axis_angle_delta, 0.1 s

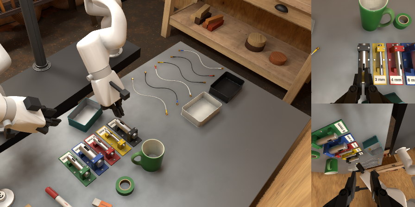R 400 -307 1011, 13 71 -70, -92 35 19, 31. L 487 -89 922, 50 -1 -86, -9 -100 -4, 5. Camera 964 -620 1736, -35 58 -73, 80 60 9

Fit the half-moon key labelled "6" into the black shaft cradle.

right position: 0.0 0.0 0.0
left position: 1.7 -0.1 -1.1; rotation: 0.99 -0.13 0.01 2.3; gripper: 0.0
